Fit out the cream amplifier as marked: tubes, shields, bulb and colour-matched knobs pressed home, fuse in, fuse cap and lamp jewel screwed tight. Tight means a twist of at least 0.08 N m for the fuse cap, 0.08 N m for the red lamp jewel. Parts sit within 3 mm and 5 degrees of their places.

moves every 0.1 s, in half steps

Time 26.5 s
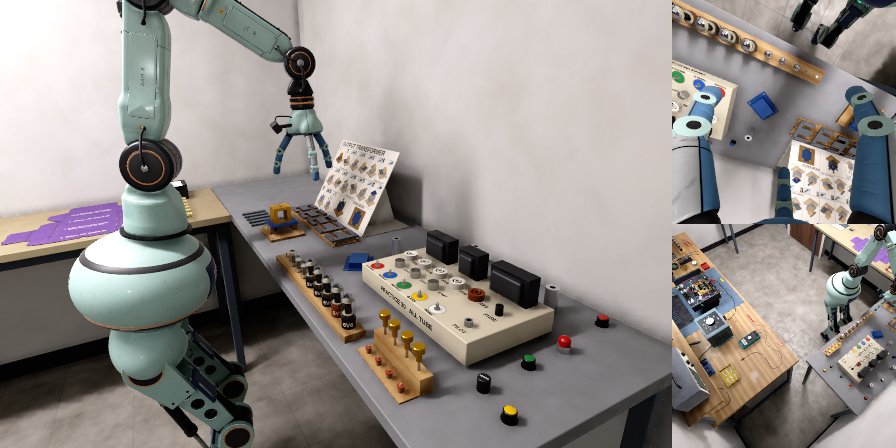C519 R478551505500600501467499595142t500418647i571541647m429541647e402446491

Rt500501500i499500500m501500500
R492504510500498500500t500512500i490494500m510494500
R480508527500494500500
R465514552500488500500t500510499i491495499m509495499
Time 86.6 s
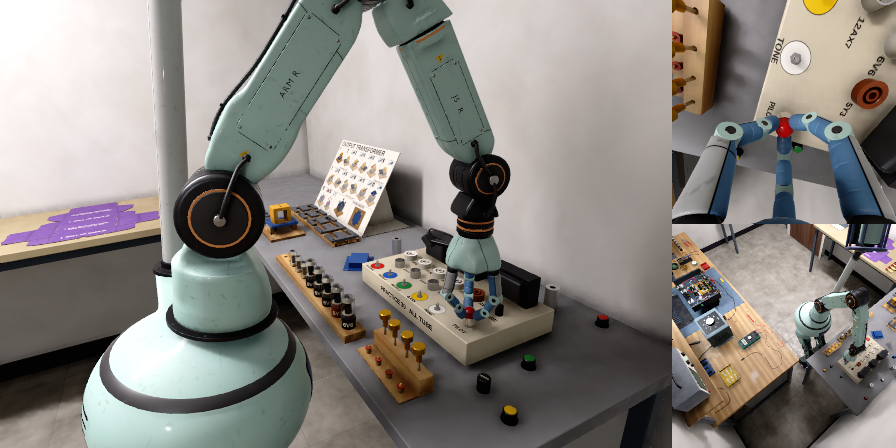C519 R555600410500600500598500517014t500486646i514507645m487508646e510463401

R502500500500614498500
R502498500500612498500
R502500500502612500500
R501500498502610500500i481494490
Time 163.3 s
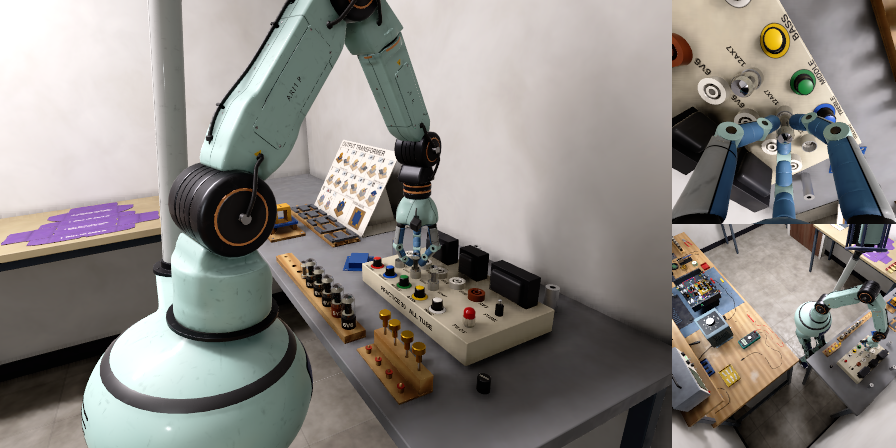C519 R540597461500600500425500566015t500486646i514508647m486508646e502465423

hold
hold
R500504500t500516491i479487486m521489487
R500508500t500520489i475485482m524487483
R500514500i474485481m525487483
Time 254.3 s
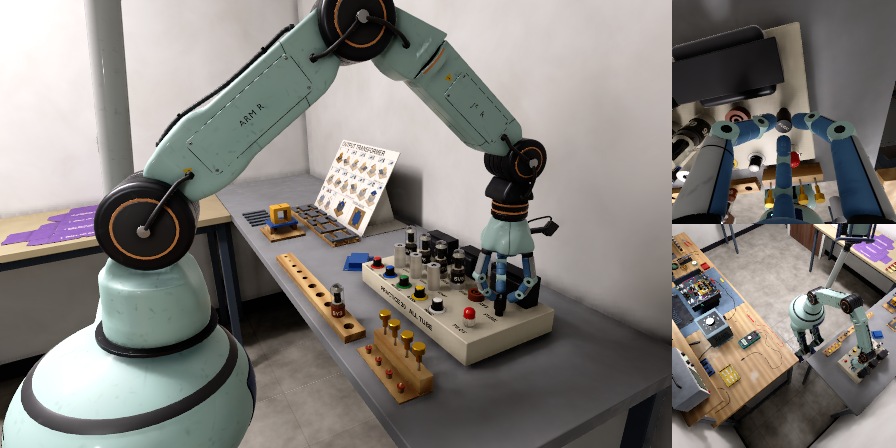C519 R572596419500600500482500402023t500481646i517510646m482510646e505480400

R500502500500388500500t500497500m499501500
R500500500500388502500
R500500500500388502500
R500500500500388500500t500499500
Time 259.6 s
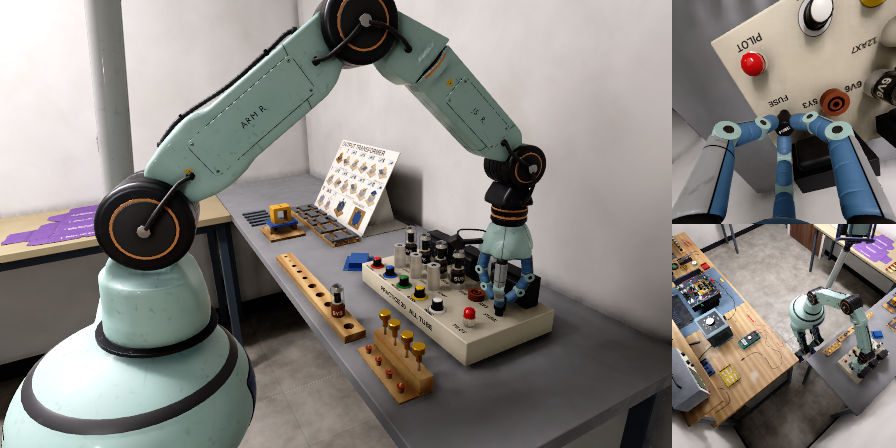C519 R572599418500600500556500583016t500484646i515507646m486508646e506481401

R502500500500610500500
R502500500500610498500
R502500500500612498500
R502500500500614500500t500515492i479492488m518488488
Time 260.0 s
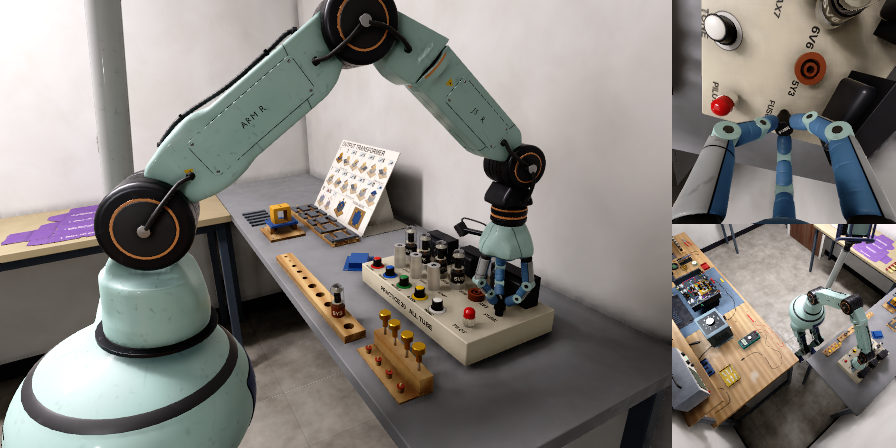C519 R572599419500600500599500515016t500484646i515507646m487508646e506481401

R502500500500614500500
R502500500500612498500
R502500500500612498500
R502500500500612498500
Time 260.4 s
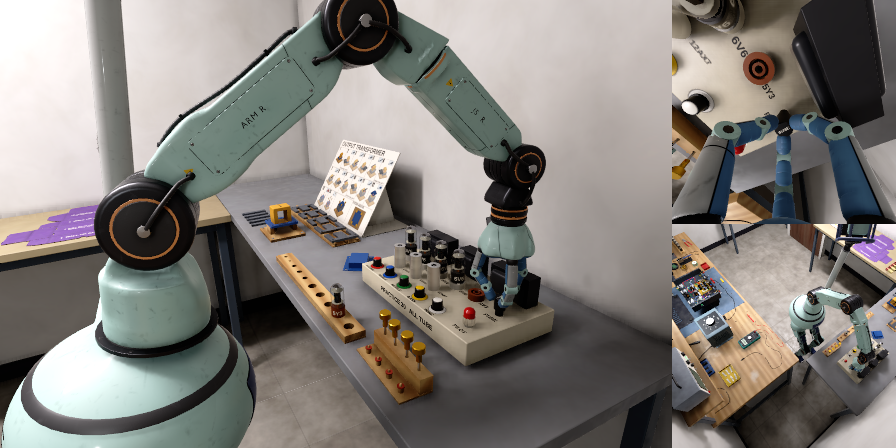C519 R572599419500600500577500436016t500484646i514508646m486508646e506481401

R502500500500614500500
R502500500500612500500
R502500500500610498500
R500500500500610498500
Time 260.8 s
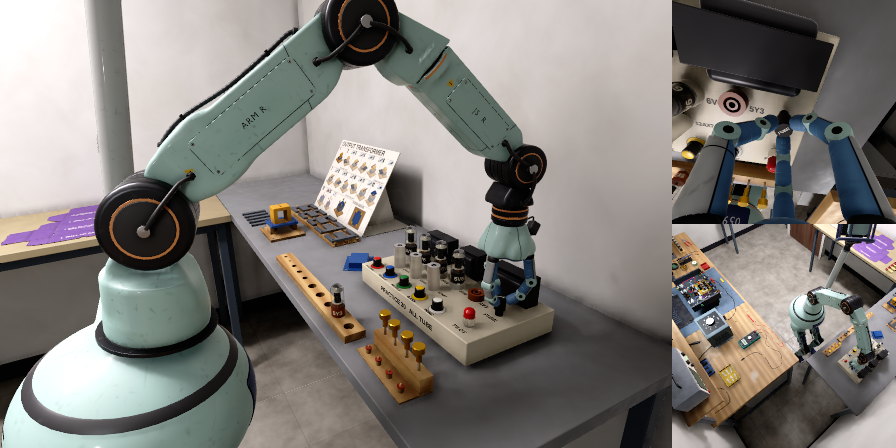C519 R572599419500600500504500400016t500484646i513508646m485508646e506482401

R500500498500612498500
R500500498500612500500
R500500500500608500500
R500500500500590500500
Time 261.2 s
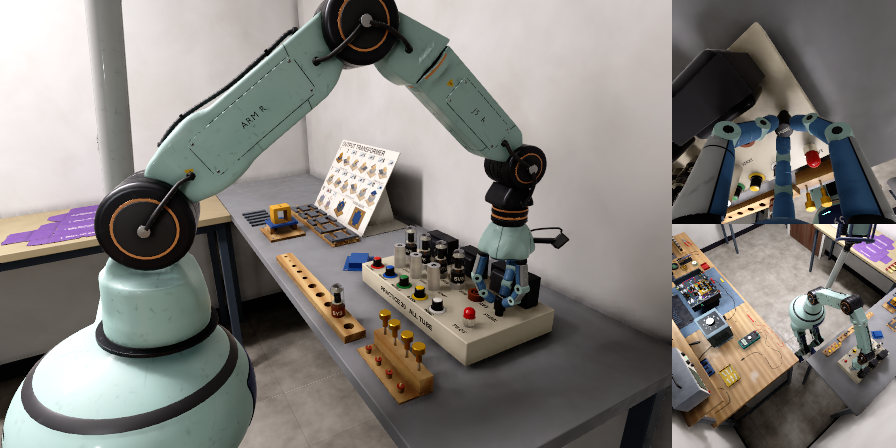C519 R572599419500600500429500429016t500485646i513508646m485508646e506481401

R500500500500564498500
R500500500500534498500t500512494i484492491m518490490
Rt500509495i487494493m515492492
hold
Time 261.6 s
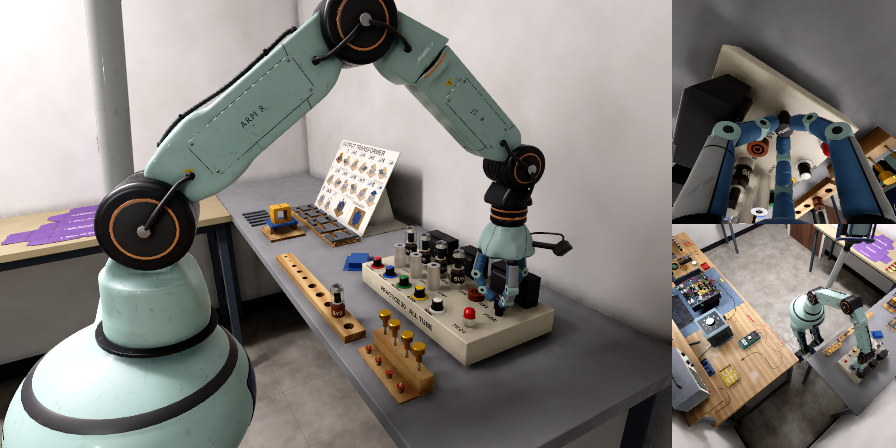C519 R572599419501600500411501454016t500484646i514508646m485508647e506481401

Rt500510496
R500498500500496500500t500507497i490495495m511494495
R500498500500472502500t500503499i496498498m504498498
R500496500500442502500t500499500i501500500m499501500
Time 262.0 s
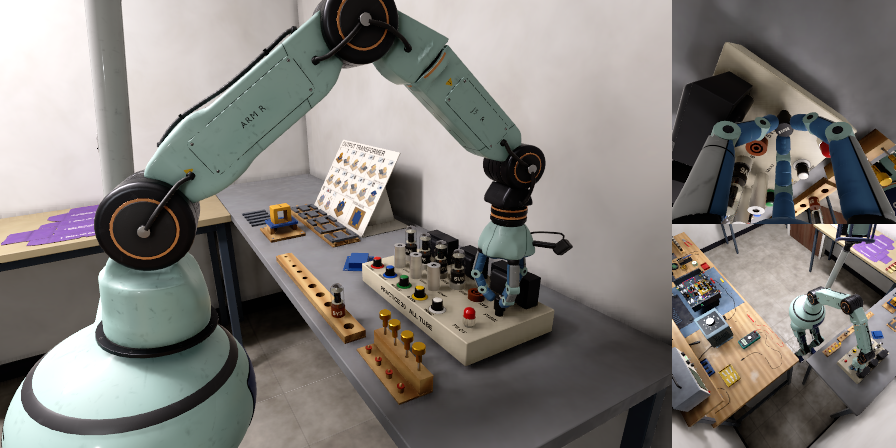C519 R572599419500600500416500446018t500484646i514509646m485508647e506481401

R500490500500414500500t500497500i503502500m498502500
R500486500500396500500m498502500
R500490500500388500500
R500496500500390500500t500499500m498501500
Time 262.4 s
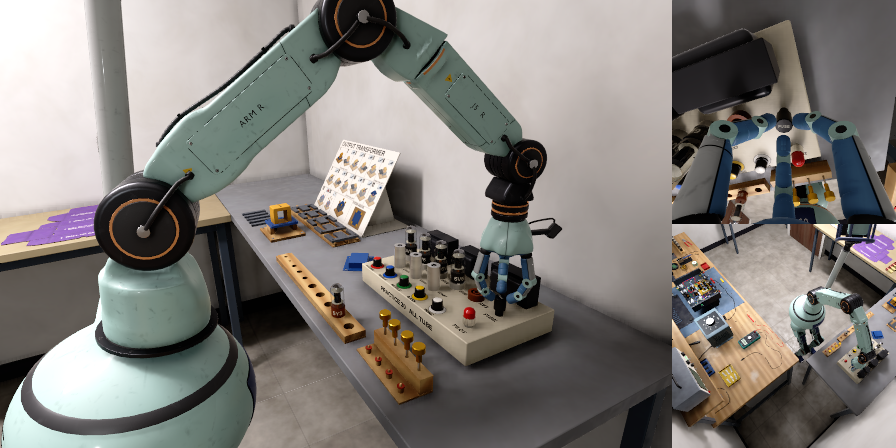C519 R572596419500600500473500404024t500481646i517510646m482510647e505480400

R500500500500390500500t500498500i501500500
R500500500500388500500i501500500
R500500500500386500500m500501500
R500500500500386500500t500499501
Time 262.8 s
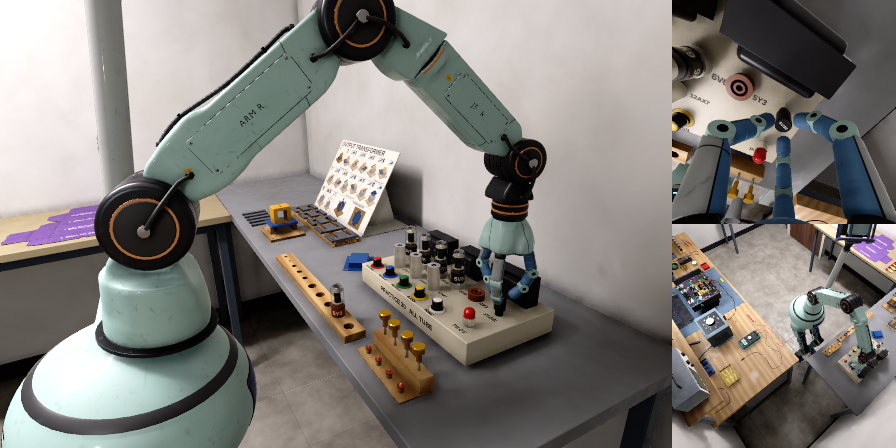C519 R573596419500600500553500415026t500479646i518510646m481510647e505480400

R500500500500390500500
R500500500499388502500i501500500
R500500500499388502500
R500502500500388500500
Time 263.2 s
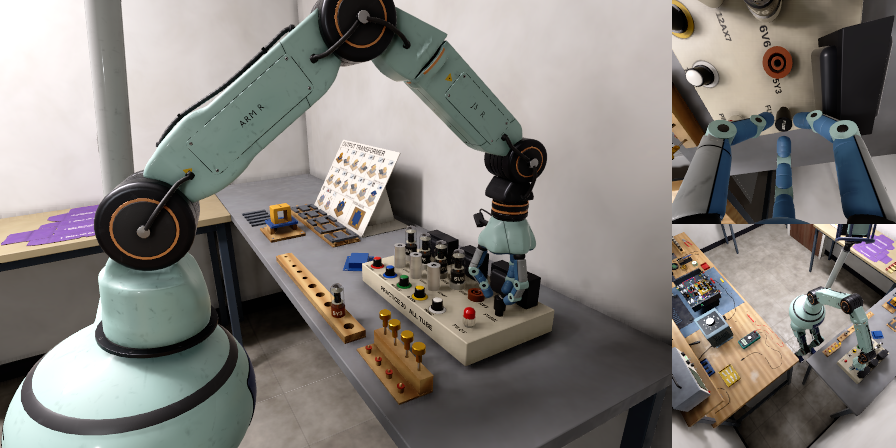C519 R572596419500600500598500483027t500478647i518510646m481511647e505480401

R500500500500388500500
R500500500500388500500
R500500500500390502500
R500500500500388502500
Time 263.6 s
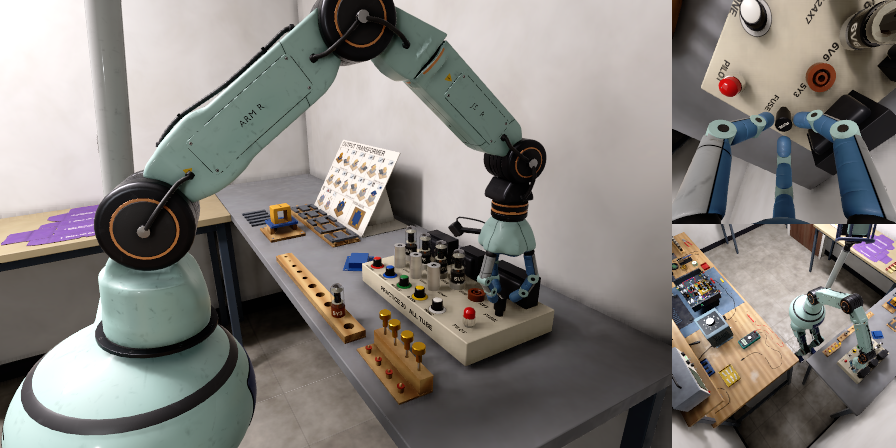C519 R572596419500600500579500561027t500478647i519510646m481511647e505480400

R500500500500388500500
R500500500500386500500
R500500500500388500500
R500500500500388500500
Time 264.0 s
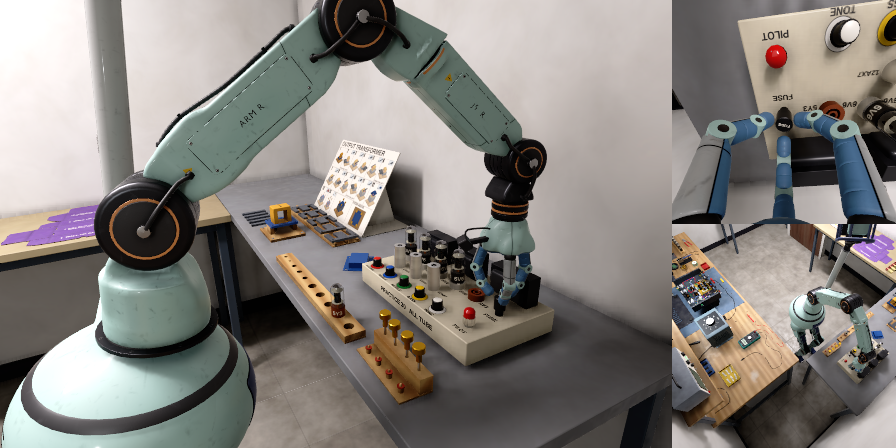C519 R572596419500600500508500600027t500478647i519510646m482510647e505480400

R500500500500386500500
R500500500498388500500
R500502500498388500500
R500502500500388500500
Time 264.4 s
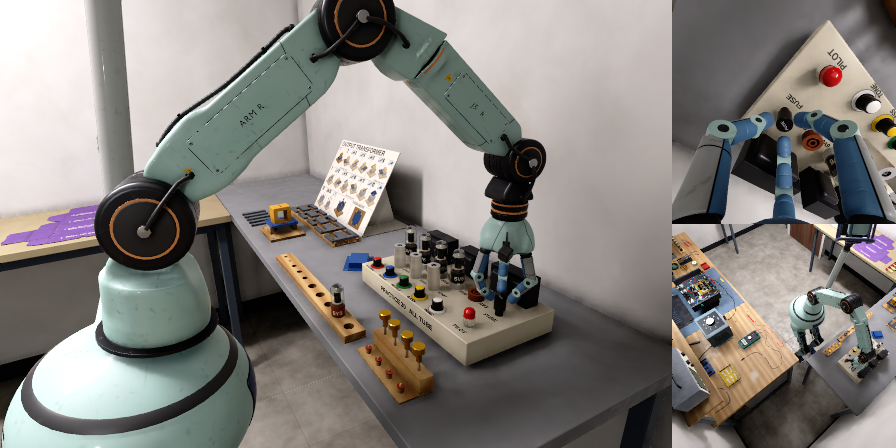C519 R572596419500600500431500572027t500478647i519510646m481511647e505480401

R500506500500388502500
R500510500500392500500
R500510500500412500500
R500506500500436500500
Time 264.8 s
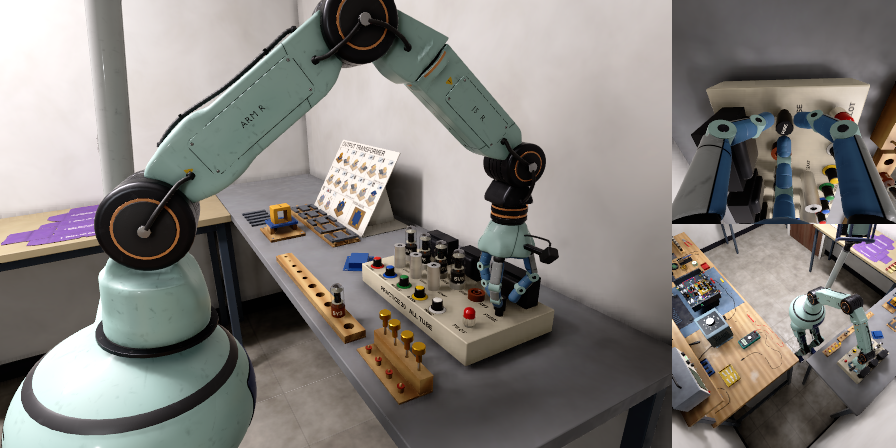C519 R572598419500600500400500503027t500478647i519510646m481511647e506481401

R500504500500468500500
R500502500500490500500
hold
hold
Rt500506500i496498501m505497500
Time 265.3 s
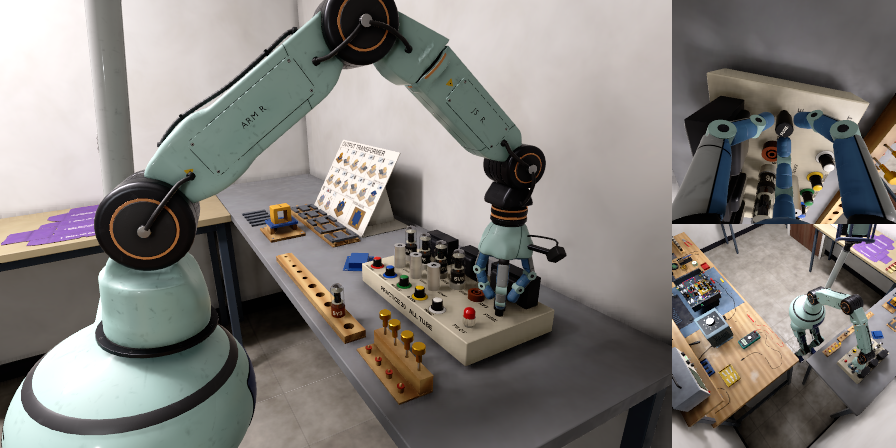C519 R572599419500600500401500488027t500478647i519510646m481511647e506481401

hold
R500498500t500506500i496498500m505497500
Rt500501499i494497499m501499499
Rt500504498i494497497m506497497
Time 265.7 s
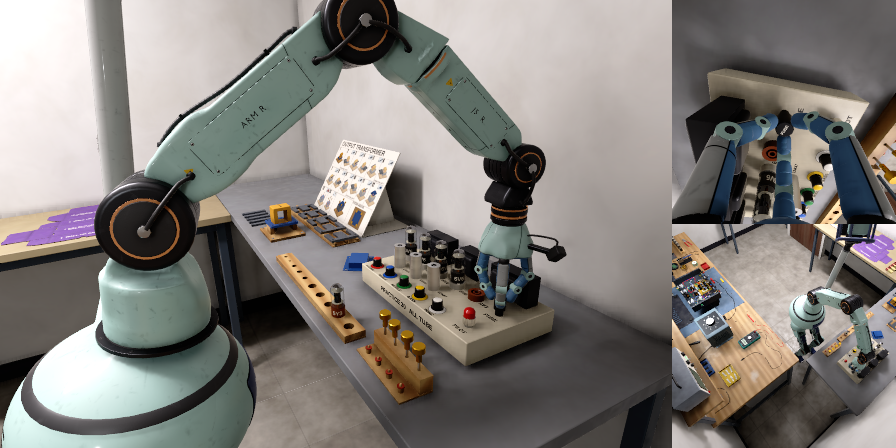C519 R572599419500600500401500489019t500483647i515508647m484509647e506481401

Rt500511495i487493493m514492493
Rt500513494i485492491m517491491
Rm516491491
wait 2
R500500500500504500500
R500500500500528500500
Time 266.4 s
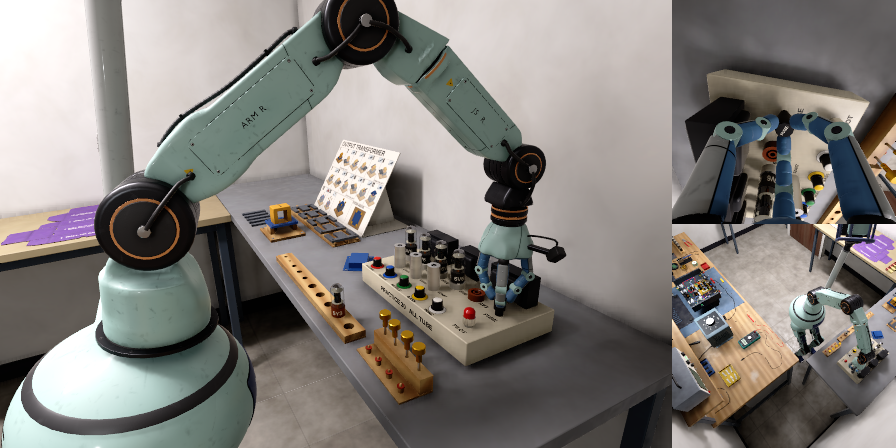C519 R572599419500600500400500493017t500484647i514508646m486508647e506481401

R500500500500558500500
R500500500500584500500
R500500500500602500500t500513494i484492492m516490491
R500500500500610498500t500514493i482491490m517489489
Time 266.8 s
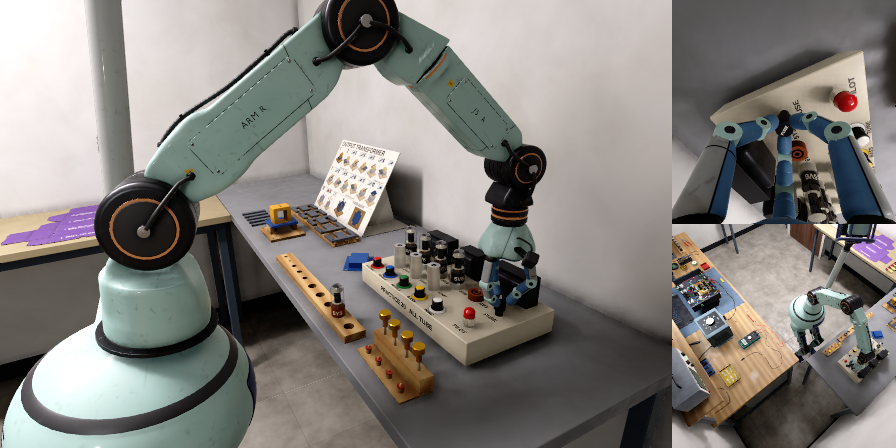C519 R572599418500600500417500555016t500485646i515507647m486509647e506482401

R500500500500612498500t500516492i480490489m519487488
R500500500500612500500i479490488m520487487
R500500500500614500500
R500500500500612500500
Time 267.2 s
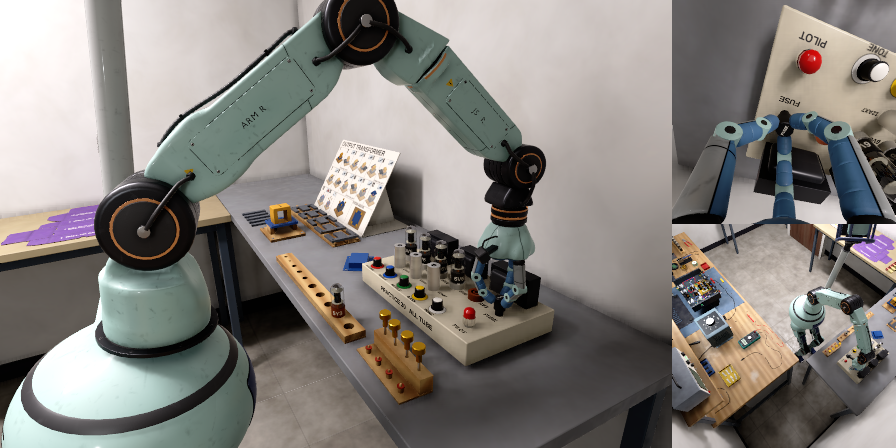C519 R572599418500600500485500599016t500485646i515507646m486508646e506481401

R500498502500612500500
R502500501500612500500
R502500500500614498500
R502498500500614498500
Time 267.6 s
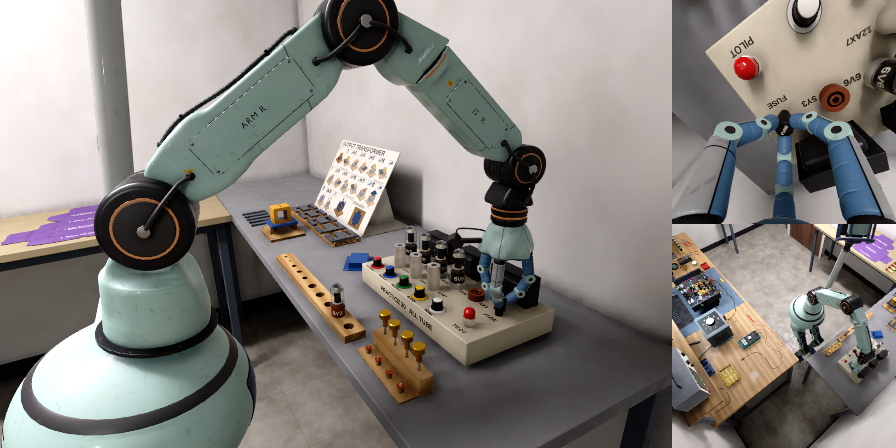C519 R572599418500600500564500577016t500485647i515507646m487508646e506482401

R502500500500610500500
R502500500500612500500
R502500500500612498500
R502500500500612498500i479491488m519487488
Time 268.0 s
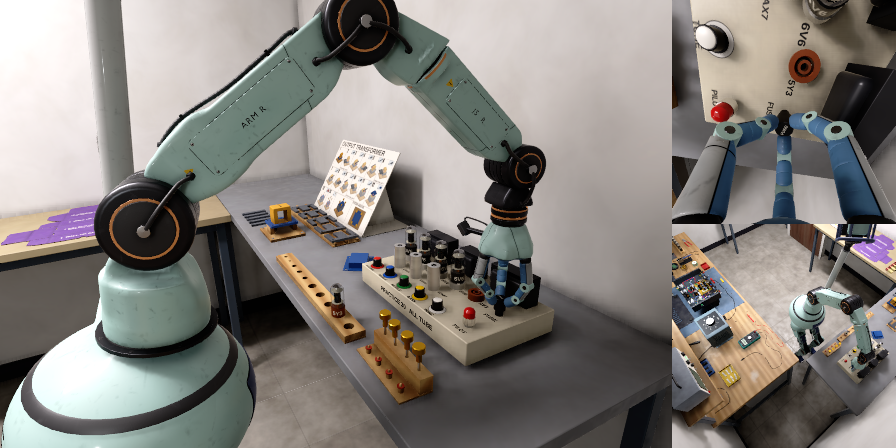C519 R572599419500600500600500504016t500484647i515507646m486508646e506482401

R502498500500612498500
R502500500500612500500
R502500500500612500500
R502500500500612498500
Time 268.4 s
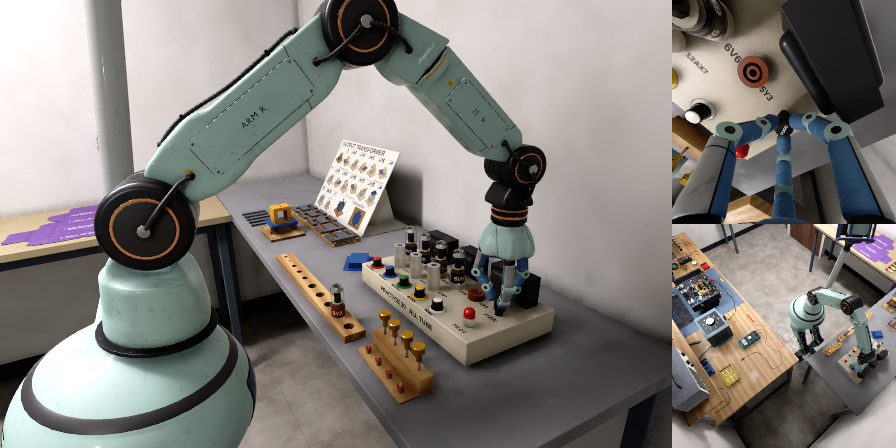C519 R572599419499600500570500428016t500484647i514507646m486508646e506482401

R502500500500612498500
R502500500500612498500
R501500498500614500500
R501500498500614500500
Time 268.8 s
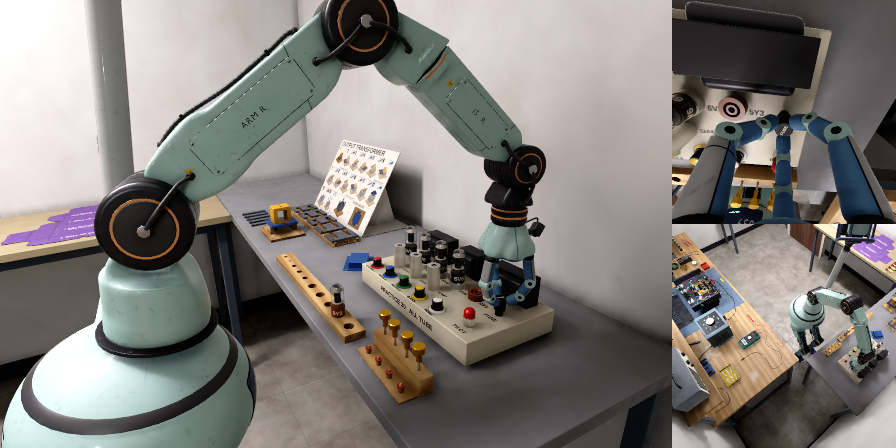C519 R572599419500600500493500400016t500484647i514508646m485507647e506482401

R500500500500612498500
R500500500500612498500
R500500500500608500500
R500500500500588500500
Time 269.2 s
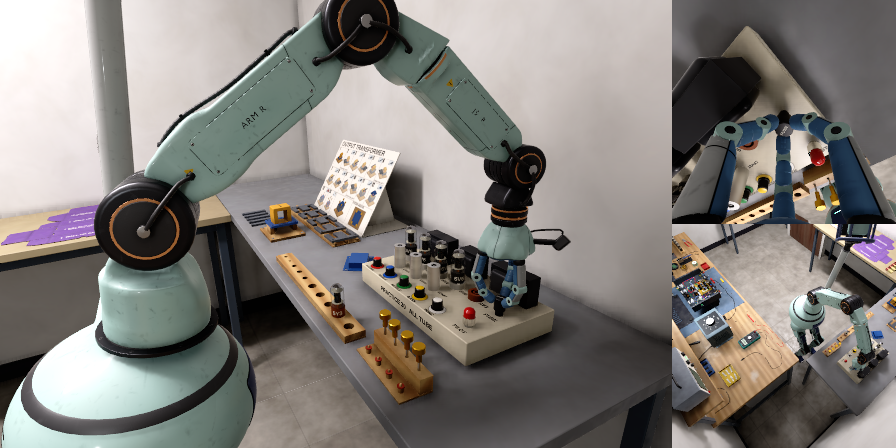C519 R572599419500600500424500435016t500485647i514508646m485507647e506482401

R500500500500564500500
R500500500500536500500t500514493i483492491m517489490
Rt500512494i486494493m515491492
hold
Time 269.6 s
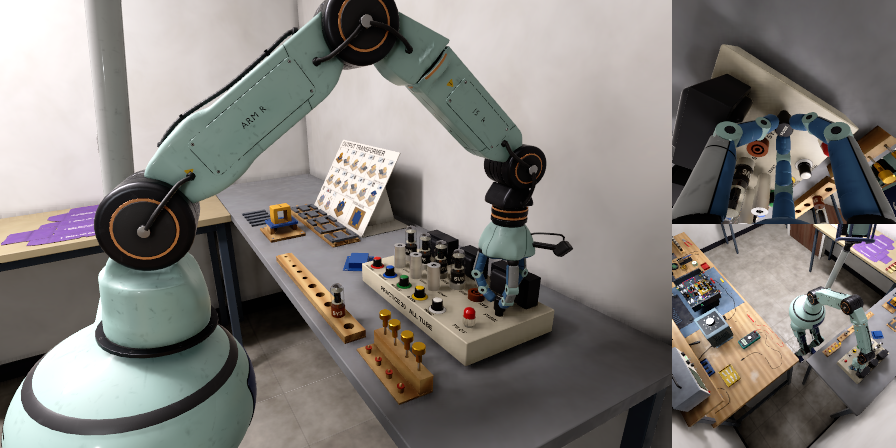C519 R572599419500600500411500454016t500484647i514508647m485508647e506482401

hold
R500498500500470500500t500506497i493496496m508495496
R500494500500440500500t500499500i500499500m500499500
R500490500500414500500t500498500i502501500m499502500
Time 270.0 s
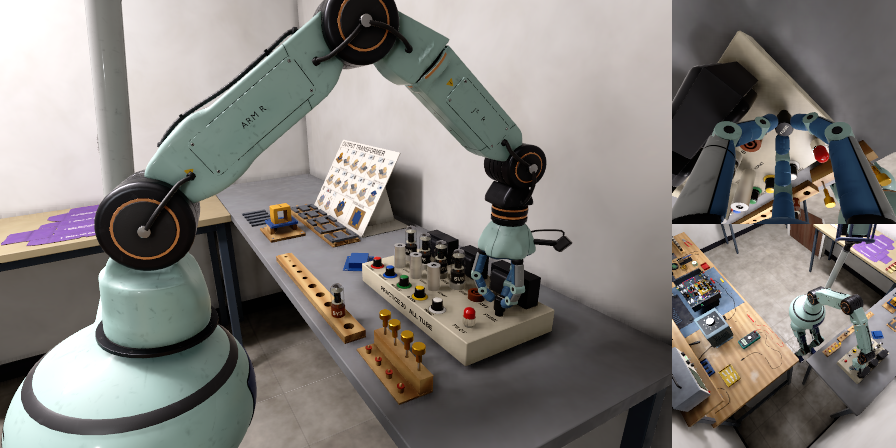C519 R572598419500600500429500430019t500483647i515509647m483507647e506481401

R500486500500396500500t500496500i503501500m497503500
R500490500500390500500t500495499i504502499m497503499
R500496498500388500500t500496500
R500500498500388502500i502501500m499502500
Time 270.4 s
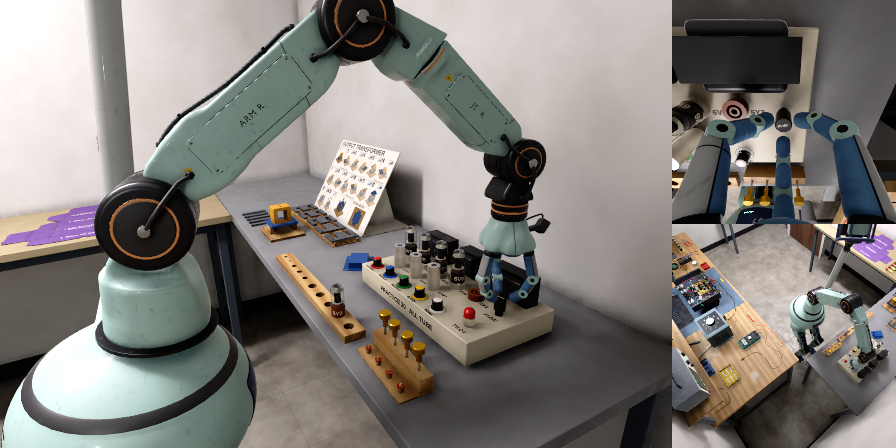C519 R573596418500600500503500400028t500478647i519511646m481510647e505480400

R500500500500390502500m500501500
R500502500500388500500
R500500500500388500500
R500500500500386500500
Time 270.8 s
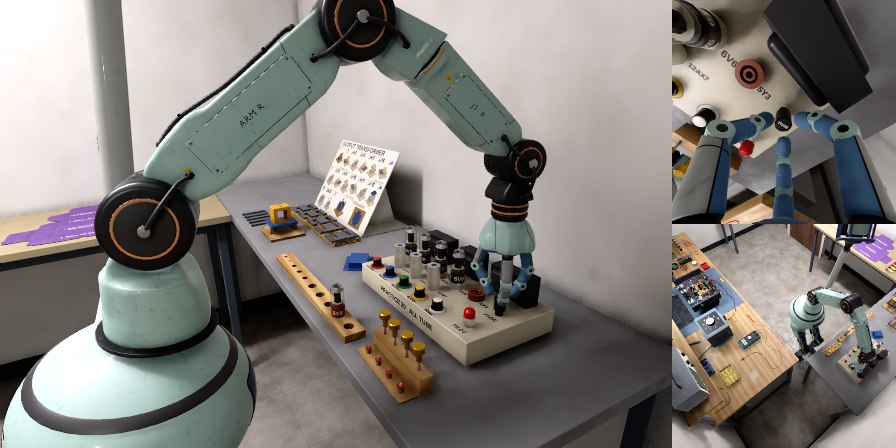C519 R572596418500600500577500436028t500478647i518511646m481511647e505480400

R500500500500388502500
R500500500500388502500
R500500500500390500500
R500500500500388500500
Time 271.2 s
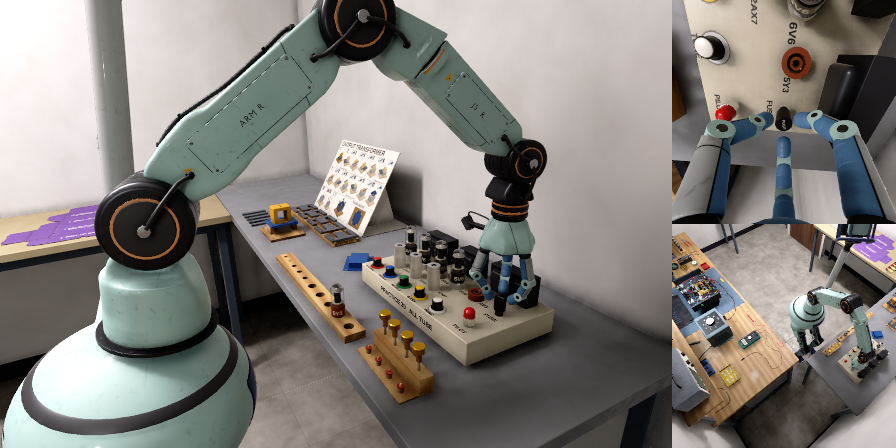C519 R572596418500600500599500513028t500478647i519511646m481511647e505480400

R500500500500388500500
R500500500500386500500
R500500500498388500500
R500500500498388500500
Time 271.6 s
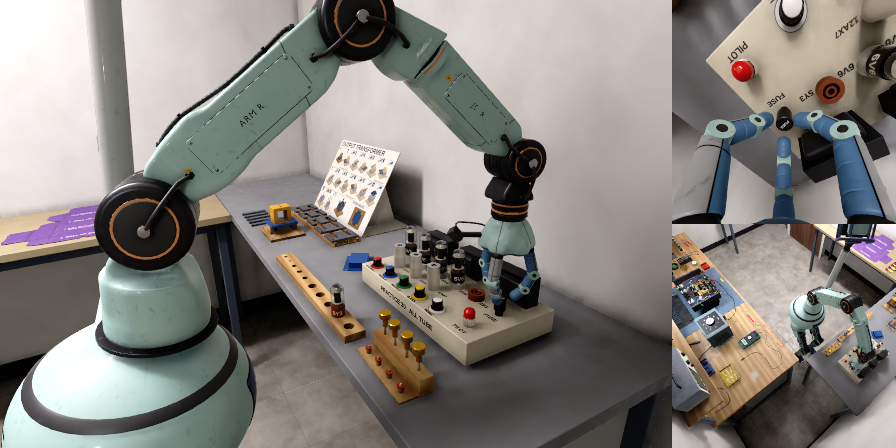C519 R572596418500600500556500583028t500478647i519511646m481511647e505480400

R500500502500388502500
R500500500500388502500
R500502500500388500500
R500502500500388500500
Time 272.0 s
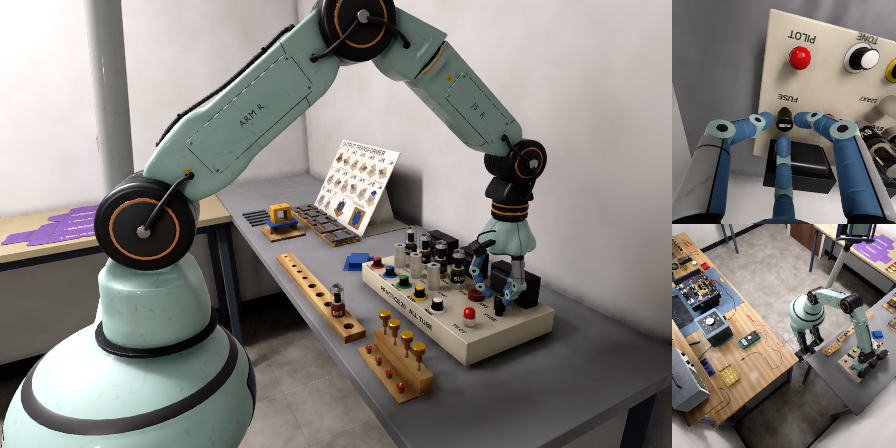C519 R572597419500600500476500597028t500478647i519511646m481510646e505480400

R500500500500386500500
R500500500500386500500
R500502500500390500500
R500506500500390500500
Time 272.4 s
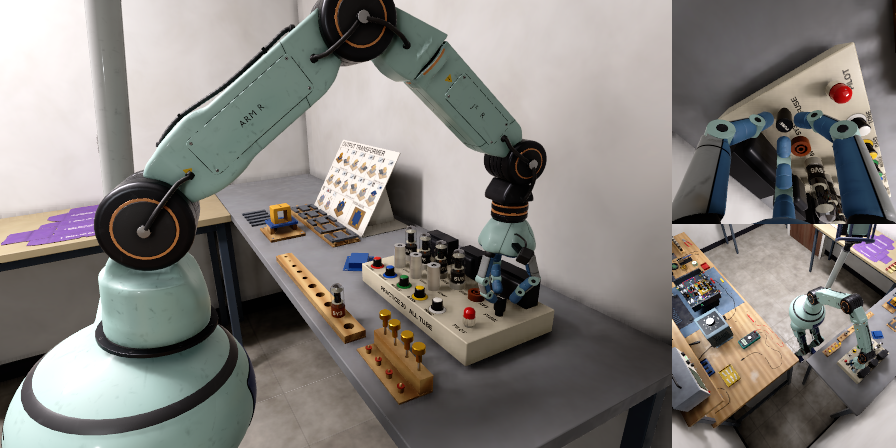C519 R572597419500600500412500547028t500478647i519511646m481511647e505480400

R500510500500394500500
R500510500500412500500
R500508500500436500500
R500504500500466500500
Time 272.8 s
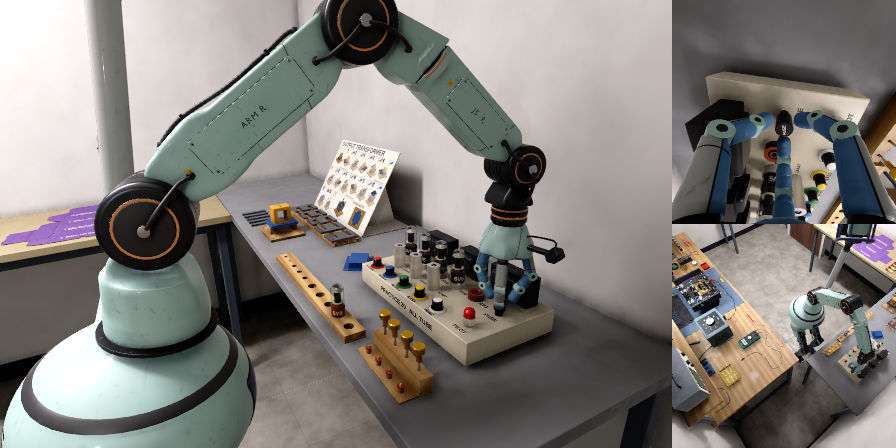C519 R572599418500600500400500490028t500478647i519511646m481511647e506481401

hold
hold
Rt500505500i496498500m504498500
hold
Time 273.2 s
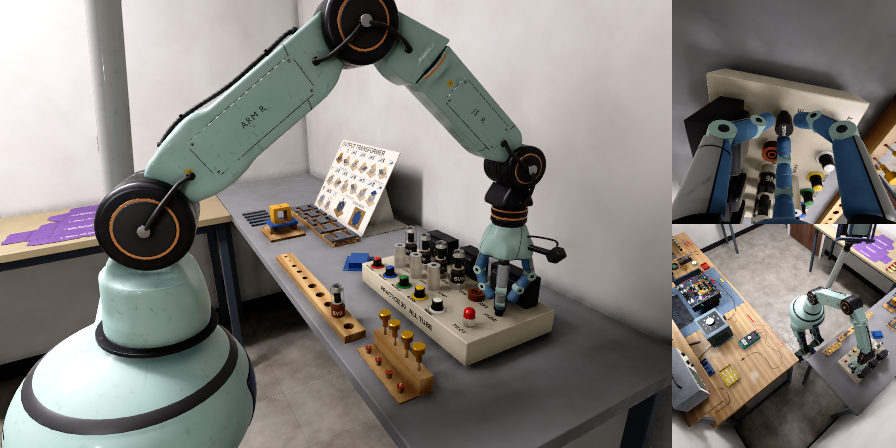C519 R572599418500600500401500489024t500480647i517510647m483510647e506481401

R500498500t500506500i496497500m504498500
Rt500505500i496497500m505497500
Rt500501499i499499499m502499499
Rt500507496i491495495m509495495
Rt500513493i484491490m516491490
Rt500516491i480489487m520488487
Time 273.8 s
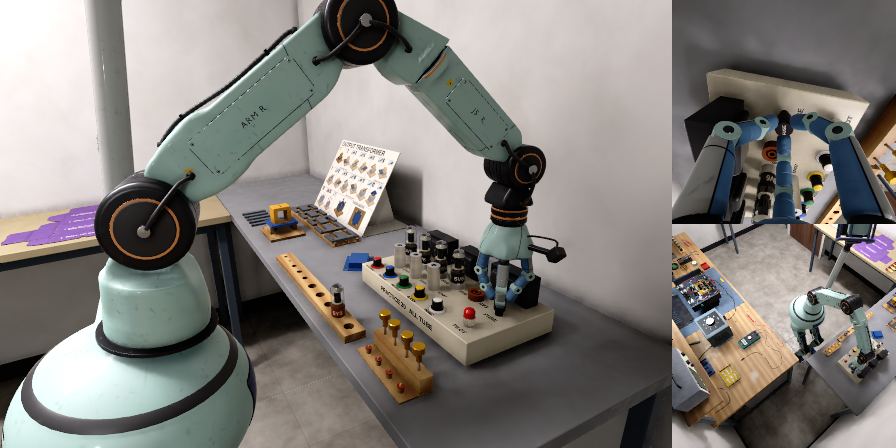C519 R572599419500600500401500489016t500485646i514508646m485508646e506481401

Ri481489488
Rt500515493m520489488
R500500500500504500500
R500500500500532500500
R500500500500566500500
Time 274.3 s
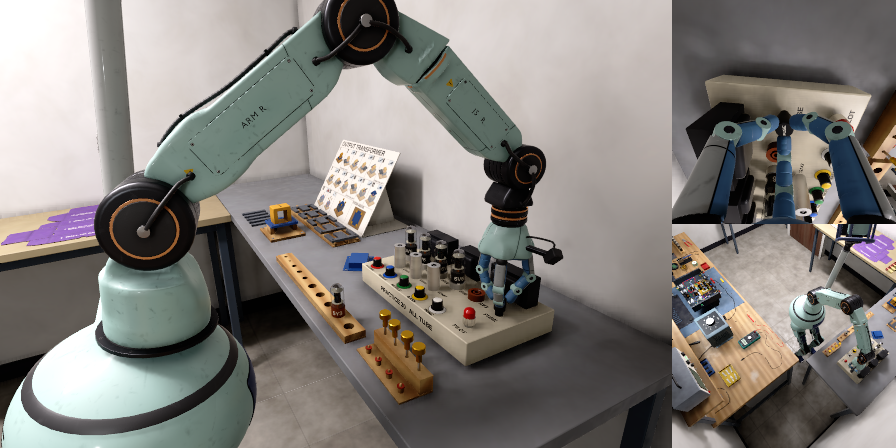C519 R572599419500600500400500506016t500485646i514508646m486508646e506481401

R500500500500590500500
R500500500500604500500
R500500500500610500500
R500500500500612500500
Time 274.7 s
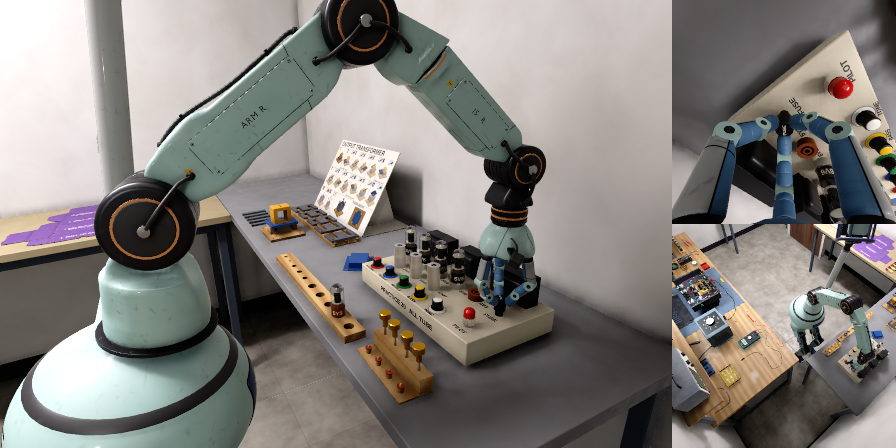C519 R572599418500600500433500574016t500485646i514508646m486509646e506481401

R500500500500608500500
R500500500500600500500i480491489m519488488
R500500502500582500500
R502500501500564500500
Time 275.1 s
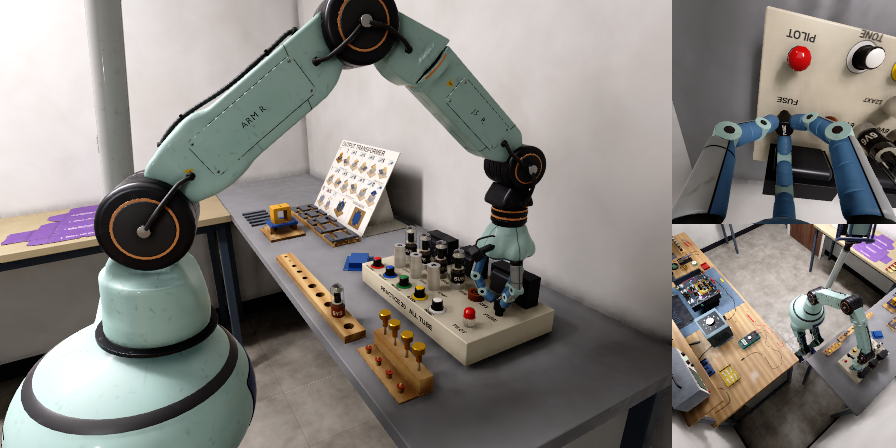C519 R572599418500600500494500600016t500485646i514507646m487509646e506481401

R502500500500550500500
R500500500500542500500
R500500502500538500500t500515492i478493488m516486488
R500500502500536500500
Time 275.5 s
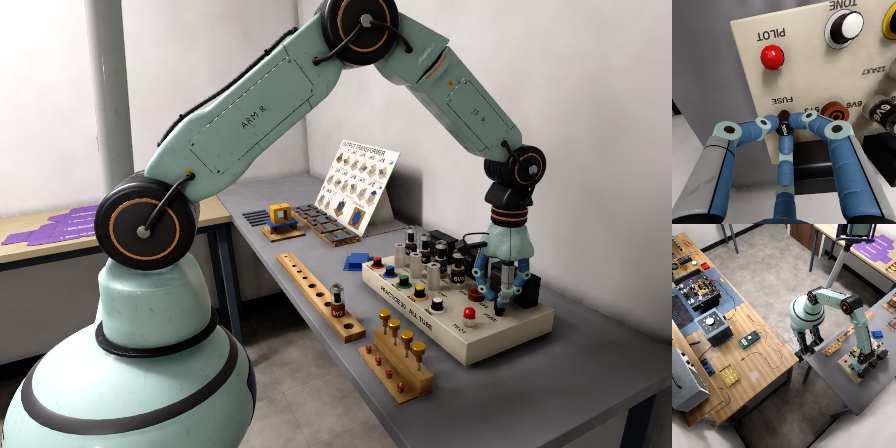C519 R572599418500600500526500597016t500485646i515506646m488510646e506481401

R500500500500538500500
R500498500500538500500i478494488m515485489
R500498502500536500500
R502500501500532500500i477495488m515483488
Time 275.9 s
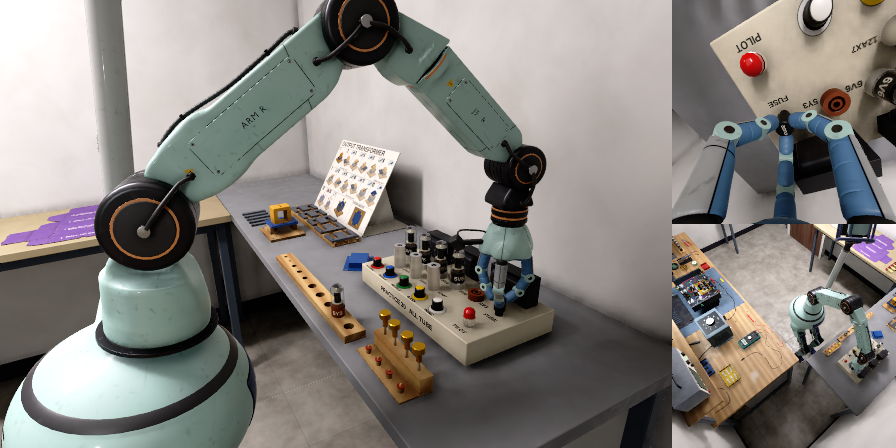C519 R572599418500600500551500586016t500485646i516506646m488510646e506482401

R502498501500520500500
Ri476497488
Rm514483489
hold
Rt500512494i483494492m510486492
Rt500504499i493499498m504495498
Rt500499500i501501500m499501500
R500500500t500497500i502503500m497502500
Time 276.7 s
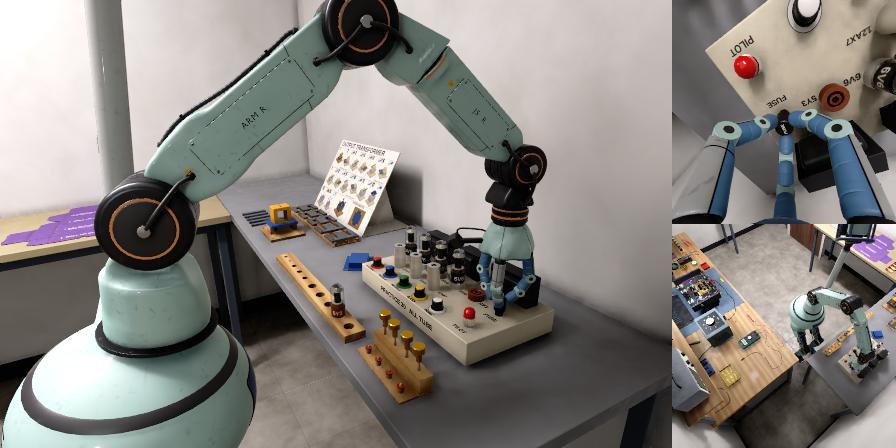C519 R573599419500600500555500583019t500483647i517505646m488511646e506482401

Rt500496499i503503499m496502499
Rm497502500
Ri501502500m497501500
Rt500498501i500502501m497500501
Ri500503501m497499501
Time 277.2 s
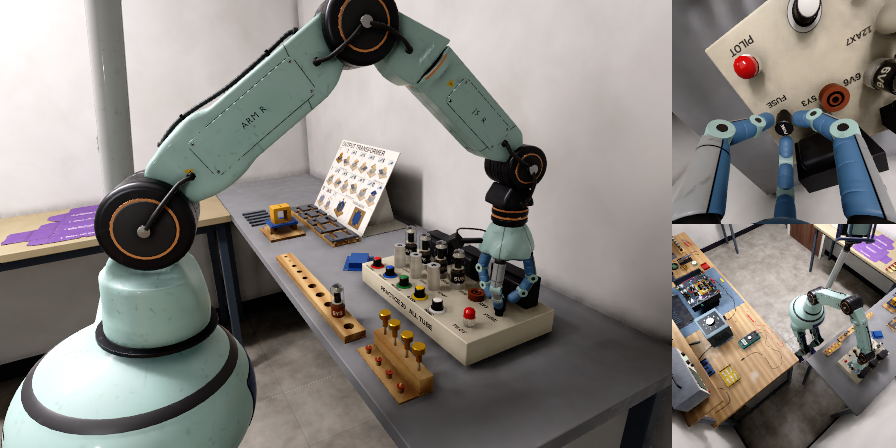C519 R573599419500600500555500583027t500479646i520509646m483513646e506482401

R500496500
R500494500
R500488500
R500486500i500501500m499500500
